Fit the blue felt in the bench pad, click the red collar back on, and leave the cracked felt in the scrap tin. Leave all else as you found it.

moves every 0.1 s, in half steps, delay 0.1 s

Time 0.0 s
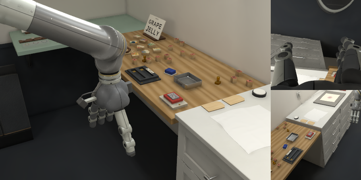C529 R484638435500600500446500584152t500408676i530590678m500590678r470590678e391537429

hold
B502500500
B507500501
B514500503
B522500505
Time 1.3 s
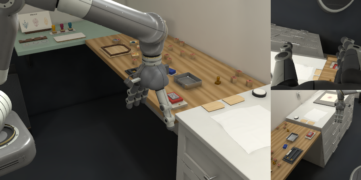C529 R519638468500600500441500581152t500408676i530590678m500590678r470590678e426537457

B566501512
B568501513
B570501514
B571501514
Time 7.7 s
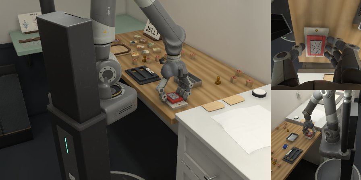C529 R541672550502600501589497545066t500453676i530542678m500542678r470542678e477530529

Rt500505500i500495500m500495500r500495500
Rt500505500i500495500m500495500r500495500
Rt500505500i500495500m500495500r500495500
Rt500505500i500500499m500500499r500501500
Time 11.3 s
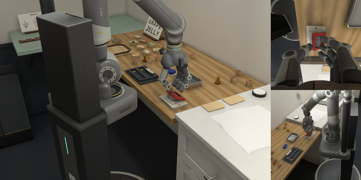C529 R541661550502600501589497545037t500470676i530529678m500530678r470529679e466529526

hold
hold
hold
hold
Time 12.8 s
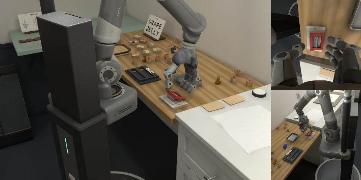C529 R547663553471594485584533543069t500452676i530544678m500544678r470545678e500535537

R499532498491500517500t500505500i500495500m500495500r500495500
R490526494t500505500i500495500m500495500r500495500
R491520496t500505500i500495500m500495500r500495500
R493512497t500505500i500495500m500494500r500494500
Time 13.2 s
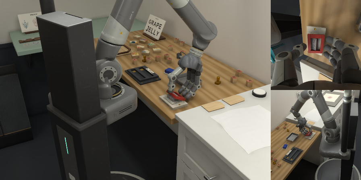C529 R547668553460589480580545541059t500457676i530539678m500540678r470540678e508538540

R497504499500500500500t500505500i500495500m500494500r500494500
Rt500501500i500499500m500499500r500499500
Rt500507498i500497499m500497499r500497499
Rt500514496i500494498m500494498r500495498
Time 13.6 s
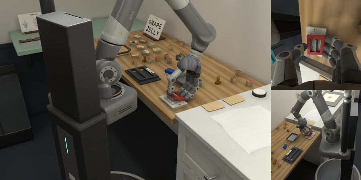C529 R546670552460589480580545541054t500459676i530536678m500536678r470536678e509539540

Rt500519495i500492498m500491498r500492498
Ri500492498r500491498
Rt500517496i500491498m500491498
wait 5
R500502500
hold
hold
R500488500t500518496i500491499m500490498r500490498
R500476500501500497500t500520495i500490498
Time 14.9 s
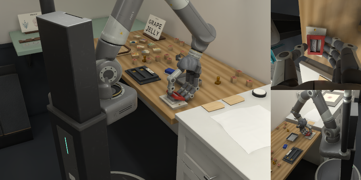C529 R546669553460589480580545541052t500461675i530536678m500536678r470536678e508538540

R499472498506500490500
R498474497511500479500
R501474497516500467500
R503474501519500461500
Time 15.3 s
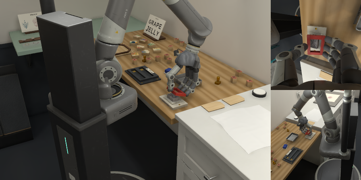C529 R547664552471595485584533543052t500461675i530536678m500536678r470536678e500535537

R507480500520502463500
R512488500517502469500
R510494501510500478500
R505498501506500487500
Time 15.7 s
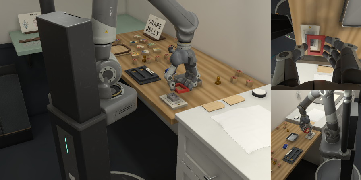C529 R549660553498600499589502545052t500461675i530536678m500536678r470536678e477530529

hold
hold
hold
R500498500499500498500
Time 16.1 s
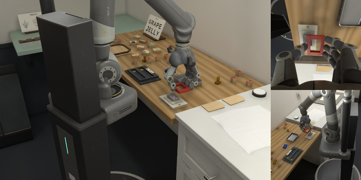C529 R550660553500600500590500545052t500461675i530536678m500536678r470536678e476529529

hold
hold
R518500503
R539502507
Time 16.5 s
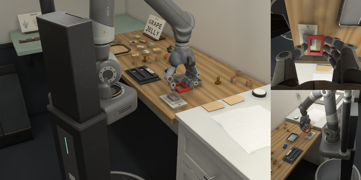C529 R551660553501600500589499545052t500461675i530536678m500536678r470536678e477530529

R567506511
R587510513
R587528513
R572548511502500499500
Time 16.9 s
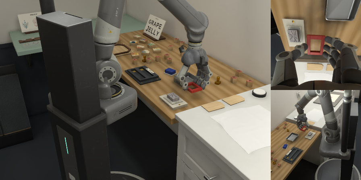C529 R566662556500600500589500545052t500461675i530536678m500536678r470536678e489531532

R543554505
R517550501
R503538501
R498526501
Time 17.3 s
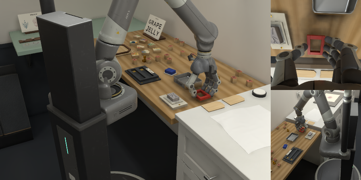C529 R574674557500600500589500545052t500461675i530536678m500536678r470536678e505537536

R499514498
R499504498
hold
hold
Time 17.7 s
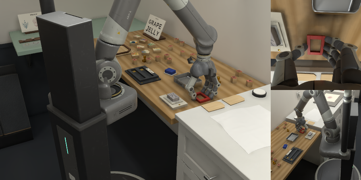C529 R574676557501600501590499545052t500461675i530536678m500536678r470536678e506537537

Rt500515497i500492499m500492499r500492499
Rt500505500i500497500m500497500r500497500
Rt500499500i500501500m500501500r500501500
Rt500498500i500502500m500502500r500502500
Rt500497500i500503500m500503500r500503500
Rt500497500i500503500m500503500r500503500
hold
Ri500502500m500503500r500503500
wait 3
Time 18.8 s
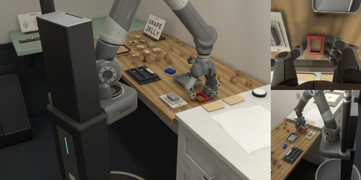C529 R574676557501600501589499545062t500456676i530541678m500541678r470541678e506537537

R500484500
R497466499
R482444497i500501500
R463432492
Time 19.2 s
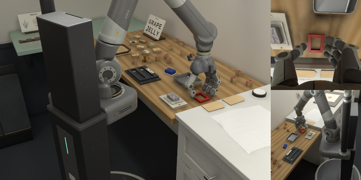C529 R573671557501600501590499545062t500456676i530541678m500542678r470542678e503536536

R434444486
R414468481500500500500
R417486482
R426498486500500500500
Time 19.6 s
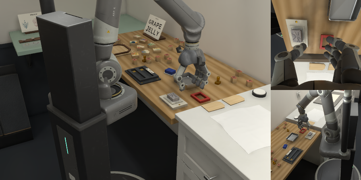C529 R556660553502600501589497545062t500456676i530541678m500542678r470542678e480530530

R434502486
R439502487
R454502490
R473504493
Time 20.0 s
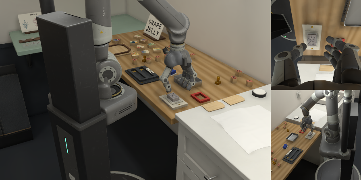C529 R544660550503600501589497545062t500456676i530541678m500542678r470542678e470529527

R489502497
R497500499
hold
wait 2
R498514501t500505500i500495500m500495500r500495500
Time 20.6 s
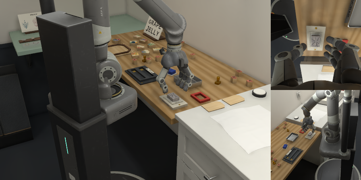C529 R541661550502600501589498545062t500456676i530541678m500542678r470542678e467529526

R498528501500498500500
R500536500t500505500i500495500m500495500r500495500
R500538500t500505500i500495500m500495500r500495500
R500532500t500505500i500495500m500495500r500495500
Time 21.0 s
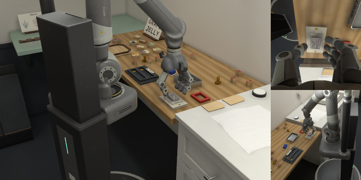C529 R541667550502600501589498545053t500460676i530537678m500537678r470537678e473529528

R500522500t500505500i500495500m500494500r500494500
Rt500505500i500495500m500494500r500494500
R500502500t500505500i500495500m500494500r500494500
Rt500505500i500495500m500494500r500494500
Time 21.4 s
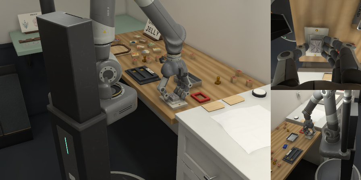C529 R541671550502600501589498545043t500465676i530532678m500531678r470531678e476529529

Rt500505500i500495500m500494500r500494500
Rt500505500i500495500m500494500r500494500
Rt500501500i500495500m500499500r500494500
Rt500499500i500495500r500494500
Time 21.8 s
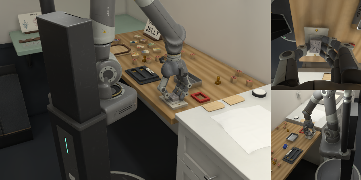C529 R541671550502600501589498545033t500470676i530526678m500526679r470524678e476529529

Rt500503499i500499499m500497499r500499499
Rt500507498i500499499m500495499r500499499
Rt500511497i500498498m500494498r500498498
Ri500496499r500496499
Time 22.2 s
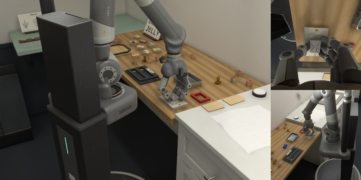C529 R541671550502600501589498545032t500470676i530525678m500525678r470522678e476529529

hold
hold
R500486500500496500500m500494499
R502470503500490500500
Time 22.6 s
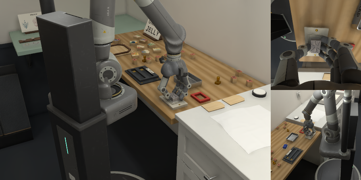C529 R541671550502600501589498546029t500472675i530524678m500524678r470522678e476529529

R508460518500474500500
R516456535500458500500
R525466550500450500500
R530480559500446500500
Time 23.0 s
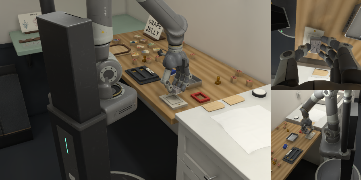C529 R545661557502600502572497569028t500472675i530524678m500524678r470521678e472529528

R532492565500446500500
R533498567500448500500
R532498565501446502500
R533500564501446502500
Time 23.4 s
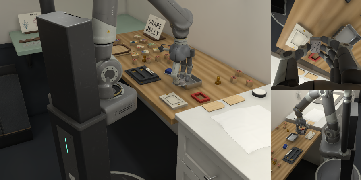C529 R551660570501600502542498591028t500472675i530524678m500524678r470521678e480530532

R534500566502446499500
R532500565502448499500
R531502563502448499500
R529504560502450499500
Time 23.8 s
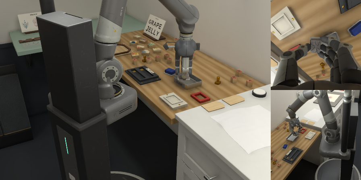C529 R558660584499600502502498600028t500472675i530524678m500524678r470521678e491532538

R525508550502458499500
R521510539502468499500
R513510525502478499500e527510507
R505510513500486500500
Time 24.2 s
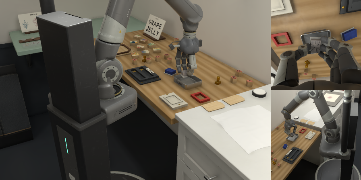C529 R563663595499600502471497596028t500472675i530524678m500524678r470521678e501536543

R502506503
R501502502502498499500
hold
hold
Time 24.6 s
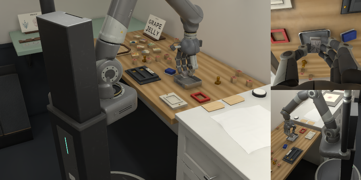C529 R564663596499600503467497594028t500472675i530524678m500524678r470521678e502536543

hold
R500512500
R500526500
R500536500
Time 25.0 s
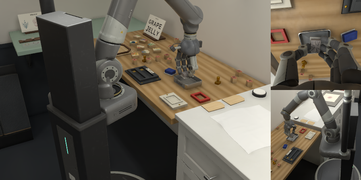C529 R564666596499600503467497594028t500472675i530524678m500524678r470521678e504537544

R500538500
R500530500499500498500
R499520498
R499510498
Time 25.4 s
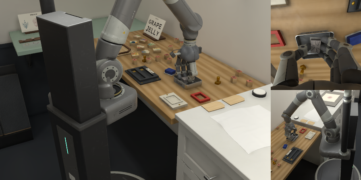C529 R564673596499600502467498595028t500472675i530524678m500524678r470521678e507539546

hold
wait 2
Rt500503499i500498499m500497499r500499499
Rt500499500i500499500m500499500r500499500
Rt500498500i500502500m500502500r500502500
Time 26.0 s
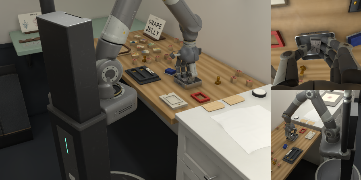C529 R564673595499600502467498595028t500472675i530524678m500524678r470521678e507539546

Rt500497500i500503500m500503500r500503500
Rt500497500i500505500m500504500r500505500
Rt500497500i500504500m500504500
Rt500498500i500504500m500505500r500506500
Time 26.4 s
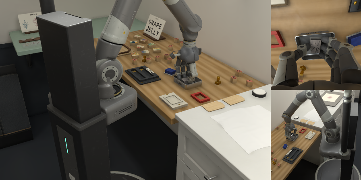C529 R564673595499600502467498595034t500469676i530526678m500527678r470524678e507539546

Rm500503500
hold
Rr500502500
hold
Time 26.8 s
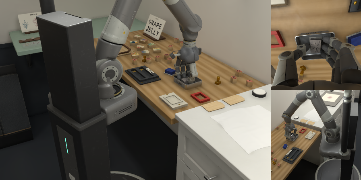C529 R564673595499600502467498595040t500467676i530530678m500531679r470530678e507539546

hold
R500484500t500492500i500509500m500508499r500509500
R499468503500502500500t500489500i500511500m500511499r500511500
R496456505500510500500m500510500
R493454511500522500500i500505500
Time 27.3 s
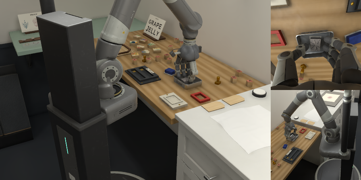C529 R564670596500600502468498595051t500462676i530536678m500536678r470537678e505538545

R485460530500538500500
R475470548501550502500
R468484556499554503500
R466492560498556501500
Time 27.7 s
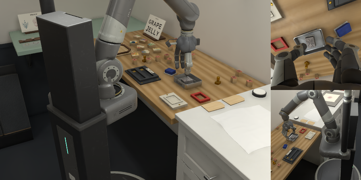C529 R560661602500600503495497600061t500457676i530541678m500541678r470541678e499536546

R466498560500556500500
R466500560502554499500
R467502559502554499500
R468504556500552500500
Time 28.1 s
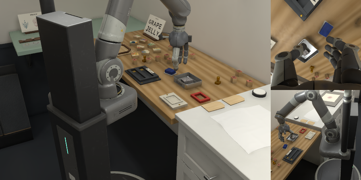C529 R552660615501600502537498593062t500457676i530541678m500542678r470541678e498537551

R472508547500544500500
R480508537500534500500
R487510522501524502500
R493510511503516501500
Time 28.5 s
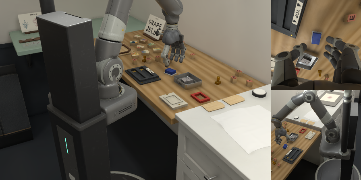C529 R546662626502600501566498575062t500457676i530541678m500542678r470541678e497539558

R498506504502508499500
hold
hold
hold
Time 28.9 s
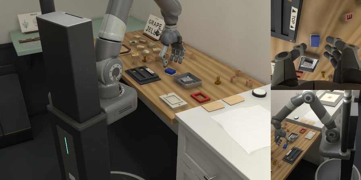C529 R546663627502600502572498570062t500457676i530541678m500542678r470541678e497539559

hold
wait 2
R499514498t500505500i500495500m500495500r500495500
R500530496
R501540497m500495500r500495500
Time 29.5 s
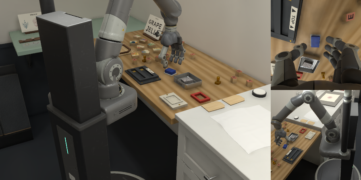C529 R545665627502600502571498570058t500458676i530539678m500540678r470539678e497539559

R499544498t500505500i500495500m500494500r500495500
R500536500t500505500i500495500m500494500r500495500
R500524500t500505500m500494500r500495500
R500510500t500505500i500495500m500494500r500495500
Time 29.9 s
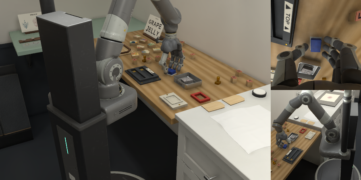C529 R545674627502600502572498570046t500463676i530533678m500533678r470534678e501542563

Rt500505500i500496500m500494500r500495500
Rt500505500i500496500m500494500r500495500
Rt500505500i500496500m500494500r500495500
Rt500504500i500496500m500494500r500495500
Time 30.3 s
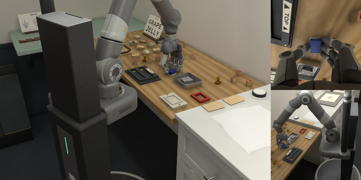C529 R545675627502600502571498570034t500469676i530528678m500526679r470527678e501542563

Rt500499500i500496500m500499499r500495500
Rt500499500i500496500m500500499r500495500
Ri500496500r500495500
Ri500496500r500500499
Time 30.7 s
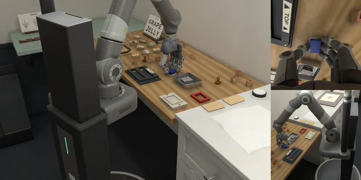C529 R545675627502600502571498570034t500468676i530524678m500526678r470523678e501542563

Rt500501500i500501500r500499500
Rt500505499i500499500m500498500r500498500
Rt500508498i500498499m500496499r500495499
Rt500507498m500497499r500496499
Ri500497499m500497499r500496498
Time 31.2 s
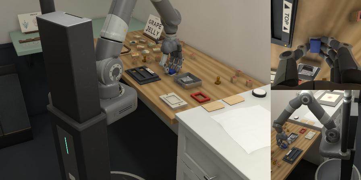C529 R545675627502600502571498570032t500469676i530524678m500525678r470522678e501542563

Ri500497499
Rr500496499
R500498500
R500482500
